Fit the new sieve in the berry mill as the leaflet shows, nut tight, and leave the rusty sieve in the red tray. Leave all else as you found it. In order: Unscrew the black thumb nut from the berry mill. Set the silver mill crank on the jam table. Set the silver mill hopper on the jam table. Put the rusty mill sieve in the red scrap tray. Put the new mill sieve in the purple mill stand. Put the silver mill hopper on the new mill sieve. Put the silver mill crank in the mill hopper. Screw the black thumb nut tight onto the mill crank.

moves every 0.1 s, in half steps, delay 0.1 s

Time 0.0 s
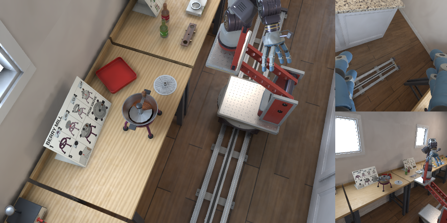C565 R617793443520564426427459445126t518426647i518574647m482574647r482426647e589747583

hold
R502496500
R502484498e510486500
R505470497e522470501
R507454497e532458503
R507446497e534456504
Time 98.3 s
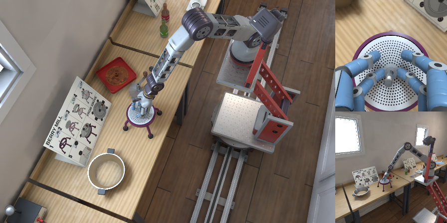C565 R452890432458588478453500588033t519475646i518524647m482516646r482482647e527757471

R500508500
hold
hold
R500500500m500497499r500503499
Rm500499500r500501500
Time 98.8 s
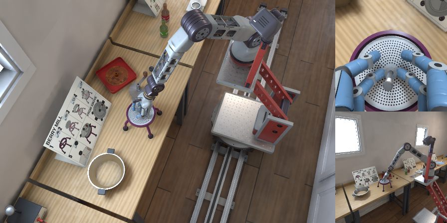C565 R452891431458588477453500588033t519475646i518524647m482516646r482482647e526758471

Rm500501500r500499500
Rt500499500i500501500
Rt500498500i500502500m500501500r500499500
Rt500498500m500501500r500499500
Rt500496500i500504500m500503500r500497500
Rt500498500i500502500m500505500r500495500
Rm500508500r500493500
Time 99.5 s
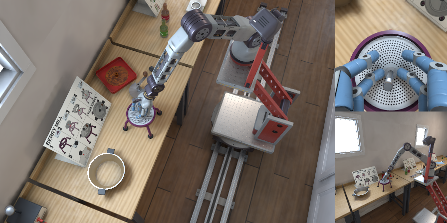C565 R452891431458588477453500588038t519473646i518526647m482518647r482480647e526758471

Rt500501500m500508500
hold
hold
R500486500i500499500m500501500
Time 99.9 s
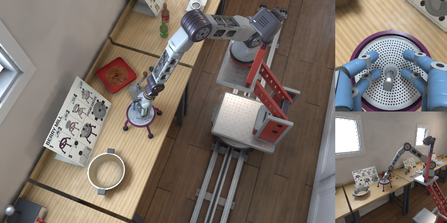C565 R452891431458588477453500588040t519472646i518528647m482526647r482473647e526758471

R500468500t500501501
R500440500r500501500
R500422500t500501500
R502406500502496500500
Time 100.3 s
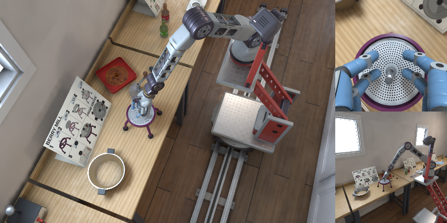C565 R452886431458588477453500588038t519473647i518527647m482527647r482473647e528754472

R501404496505490503500
R494424480508476508500
R486454460513464513500
R479498438518452518500
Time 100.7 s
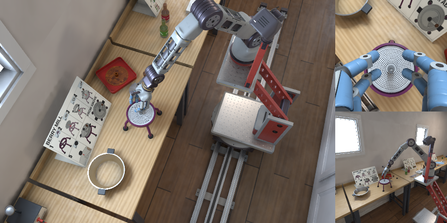C565 R452868430457587476447496584037t519473647i518527647m482527647r482474647e536744476

R475526421519444523500
R471550409523438526500
R470556405524436528500
R472560404524434530500
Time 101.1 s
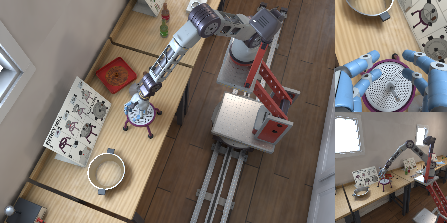C565 R446871416455585472422477558037t519473647i518527647m482527647r482474647e533752469

R472562406524436530500
R472562406526436532500
R470560403525438534500
R470560405525438534500
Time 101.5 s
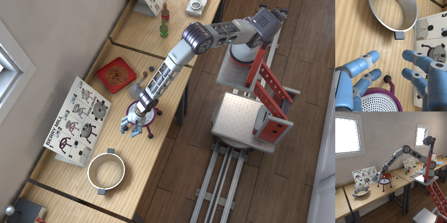C565 R440883397452581466412454513037t519473647i518527647m482527647r482474647e527767458

R472560408525440534500
R474556414524446532500
R480546426520456529500
R483534447514468521500
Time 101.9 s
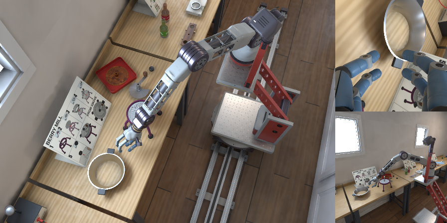C565 R434895378450577460429437469037t519473647i518527647m482527647r482474647e523787449

R489522465509478514500
R493510484
R497504493502496502500
hold
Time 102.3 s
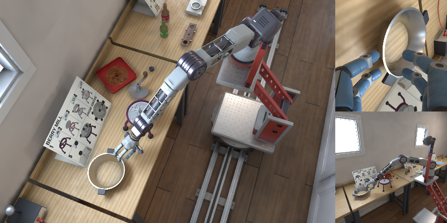C565 R431900370449575458442434453037t519473647i518527647m482527647r482474647e522797445

R500500500
hold
R498504498t500503500i500496500m500496500r500504500
R495514497i500495499m500495499r500506499
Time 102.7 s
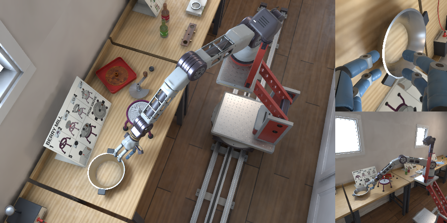C565 R431900370449575458442434452037t519473647i518527647m482527647r482474647e522797445

R491526494t500513496i500482494m500481494r500519494
R490538492498500502500t500502500i500498500m500498500r500501500
R486544489t500505499i500493499m500493499r500506499
R486546491t500496502i500507503m500507503r500492503
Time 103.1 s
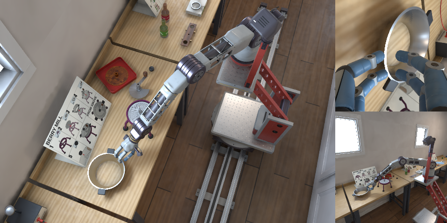C565 R429906369449574457443433453020t519481645i518517645m482517645r482484645e522803445

R488540491r500495501
R492530492
R495518495
hold
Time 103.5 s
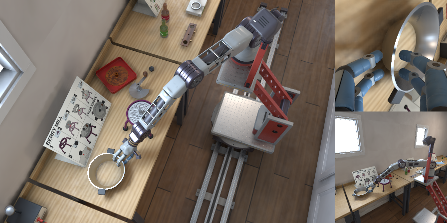C565 R427913367448574457443433453027t519479647i518521647m482521647r482479646e521813444

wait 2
Rt500502500i500498500m500498500r500501500
Rt500505500i500495500m500494500r500505500
Ri500495500
Rt500505500i500495500m500494500r500505500
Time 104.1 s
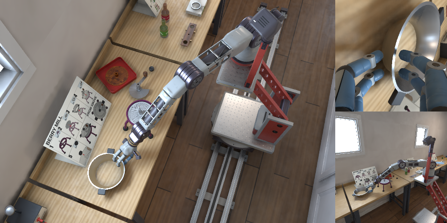C565 R427913367448574457443433453024t519481647i518520647m482520647r482480646e520815444

Rt500505500i500495500m500494500r500505500
Rt500505500i500495500m500494500r500505500
Rt500505500i500495500m500494500r500505500
Rt500505500i500494500m500494500r500505500
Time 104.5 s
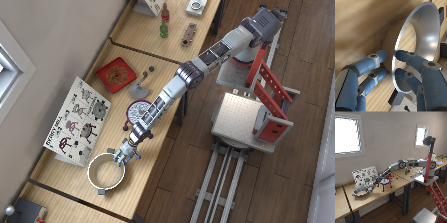C565 R427913367448574457443433453011t519487647i518514647m482513647r482486647e520815444

Rt500505500i500494500m500494500r500505500
Rt500505500i500494500m500499499r500505500
R500502500t499500500i500495500r500505500
Rt500502499i500497498m500495498r500501499
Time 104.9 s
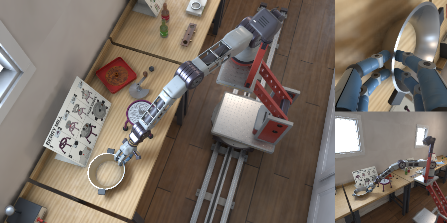C565 R427913367448574457443433453000t519492647i518509648m482509647r482492647e520814444

Rt500512494i500482491m500479491r500515492
Rt500522488i500469480m500466481r500528482
Rm500468481
Rt500523486i500467478m500466478r500530481
R500492500t500526483i500463472m500462472r500535475
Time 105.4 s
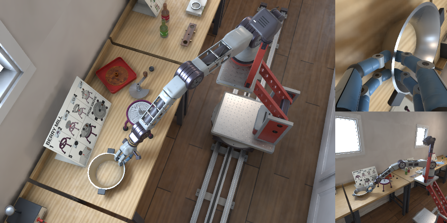C565 R427913367448574457443433453000t519494646i518506646m482507647r482494645e520815444

R500478500t500527482i500461470m500460470r500536473
R503454505r500536474
R508430512t499526483
R518412531500502502500
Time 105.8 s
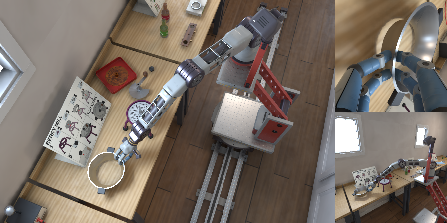C565 R427908368449574457443433453000t519495645i518507646m482506647r482494645e521811444

R530412550
R542418569500504500500
R548428580500504500500
R551436585500506500500
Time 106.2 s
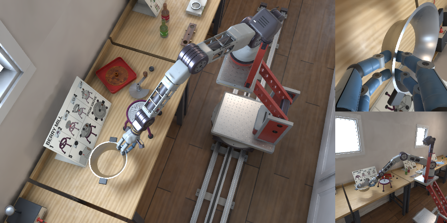C565 R434891378448574458442433454000t519495645i518507646m482506646r482494645e523787448

R551438585
R550438587498506502500
R552436588498506502500
R553438586500506500500
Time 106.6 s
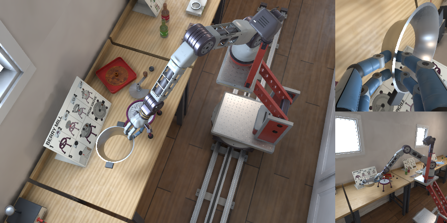C565 R444879395446574460441432456000t519495645i518507646m482506646r482494645e529765457

R551438585500506500500
R551438585500506502500
R550438587500506502500
R551438585500506502500
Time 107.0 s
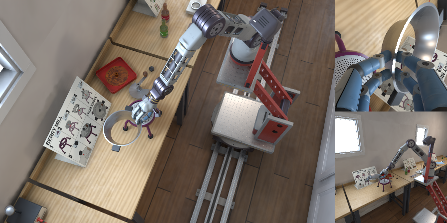C565 R455867412444574462439432459000t519495645i518507646m482506646r482494645e538748467

R550438587500508500500
R553440586500508500500
R552444588500508502500
R549466583500508502500
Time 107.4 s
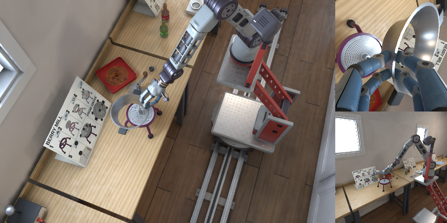C565 R466854429442574465437432462000t519495645i518507646m482506646r482494645e549733479

R541492573500508502500
R531528554500506500500
R517558533
R509578514500502500500
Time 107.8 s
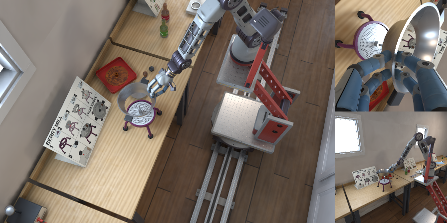C565 R474855442441574467436432465000t519495645i518507646m482506646r482494645e556727486

R501584504
R502582500
R500580500
R502568500
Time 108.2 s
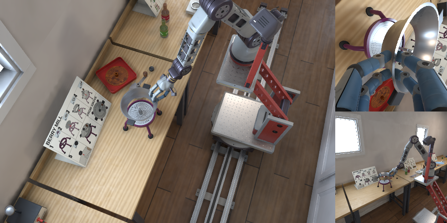C565 R475872443441574468435433465000t519495645i518507646m482506646r482494645e545736481

R500550500
R500530500
Rt499525484i500460469
hold
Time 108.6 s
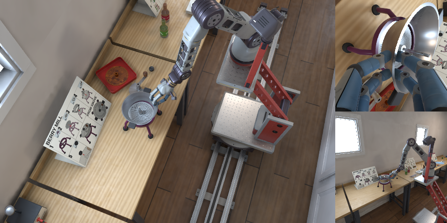C565 R475881443441574468435433465000t519495645i518507646m482506646r482494645e537744476

R500498500497500503500
hold
hold
hold
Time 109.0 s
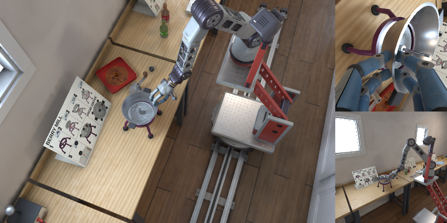C565 R475881443440573467436432465000t519495645i518507646m482506646r482494645e536744476

R500502502502500502500
R498506502501500504500
R496510501501500504500
R498510502
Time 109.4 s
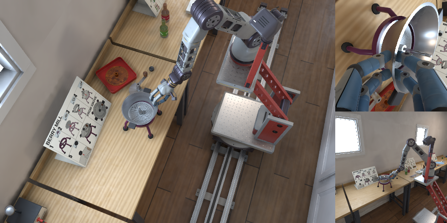C565 R474882443439573468436431465000t519495645i518507646m482506646r482494645e536745476

R500510500
R500510500500500502500
R500512500
R500510500
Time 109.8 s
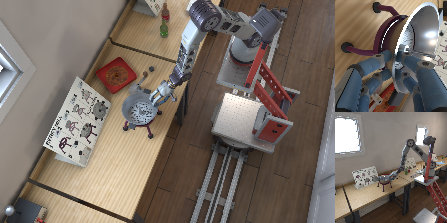C565 R474884443439572468437431464000t519495645i518507646m482506646r482494645e534747475

R500510500
R500510500
hold
R500498500
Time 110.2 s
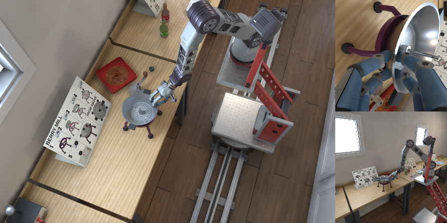C565 R474886443438572468437431465000t519495645i518507646m482506646r482494645e533748474

R500498500
hold
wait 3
R500500500500500500500t500517491i500471482m500472483r500525485
Rt500504498i500492497m500493497r500507497
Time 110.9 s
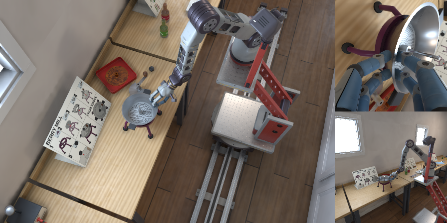C565 R474886443439572468437431464000t519495645i518507646m482506646r482494645e533748474

Rt500499500i500500501m500501500r500499500
Ri500501500
Rt500500499r500499500
Rt500500499i500500499m500500499
Rt500497500i500503499m500503500r500497500
Rt499491500i500508499m500509499r500491500
Rt499487501i500513499m500512499r500487500
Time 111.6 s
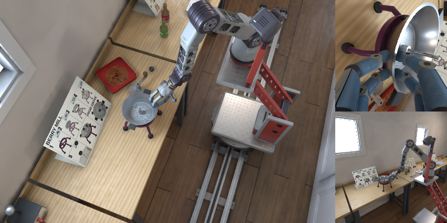C565 R474886443439572468437431464002t519492645i518510647m482510647r482491646e533748474

Rt500491501i500510500m500509500r500490501
Ri500505501r500495501
hold
hold
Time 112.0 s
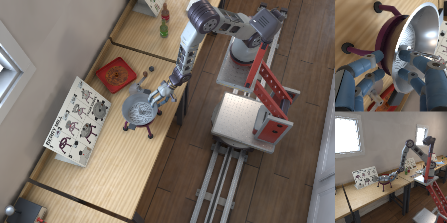C565 R474886443439572468437431464025t519480647i518521647m482520647r482480647e533748474

hold
R503486503t500497500i500502500m500503500r500498500
R509470506500502500500t500494500i500506500m500506500r500494500
R516446512498506498500t500491500i500509500m500509500r500491500
R514432520495510493500t500493500m500508500r500492500
R497432540488522491500
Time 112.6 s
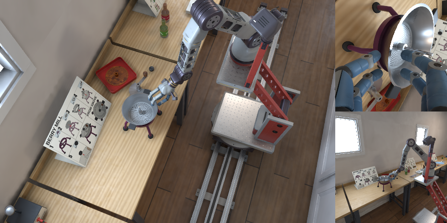C565 R476881444439573469436431466036t519474647i518526647m482525647r482475647e537744476

R476446562481534492500
R453468580477544491500
R441486589478548489500
R435500590482548482500
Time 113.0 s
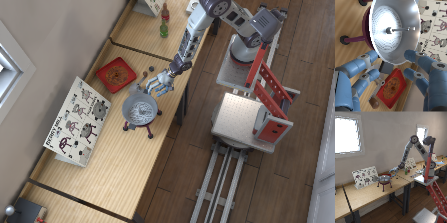C565 R472869455437573474427432488044t519470647i518530647m482531647r482470647e543735486

R438506586486546472500
R445510574489542467500
R452514561494536464500
R463518545498528465500
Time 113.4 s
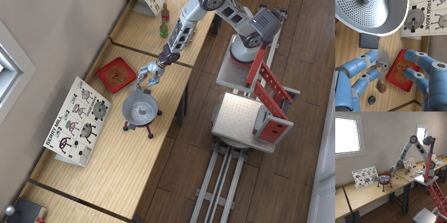C565 R461870473443581485418446520044t519470647i518530647m482531647r482470647e539736494

R469520536499522467500
R474524533501520469500
R474528535504522466500
R475536531504524462500
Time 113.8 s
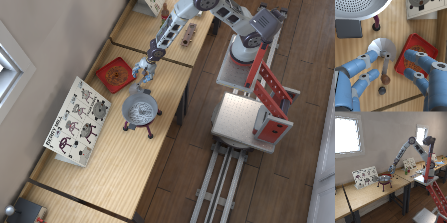C565 R455875481461592491413466535044t519470647i518530647m482531647r482470647e533740497

R476542525504522462500
R482546518504520464500
R487546511503518468500
R492542508504516474500
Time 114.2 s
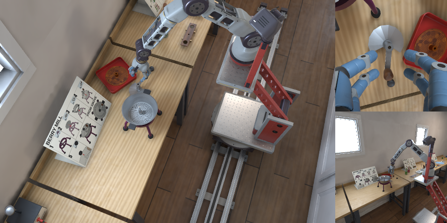C565 R451883487485599498413488548044t519470647i518530647m482531647r482470647e523750498

R495534505502512482500
R498522502503508488500
hold
hold
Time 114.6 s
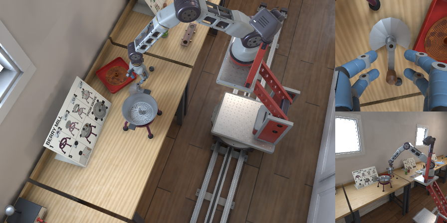C565 R450890488499600500417499556044t519470647i518530647m482531647r482470647e516759498

R500500500
hold
R500502500
R500510500
R498520500
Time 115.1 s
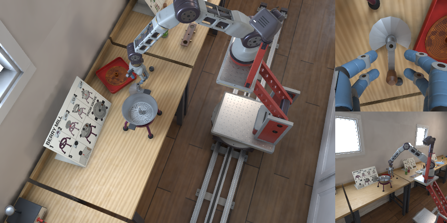C565 R450890488500600500417500556044t519470647i518530647m482531647r482470647e516759498

R498536500500502500500
R498548500
R500554500
R500550500
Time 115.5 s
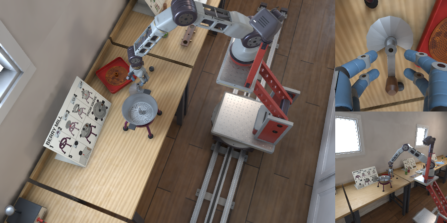C565 R450898488500600500418500557044t519470647i518530647m482531647r482470647e513763497

R500540500
R500530500
R500516500
hold
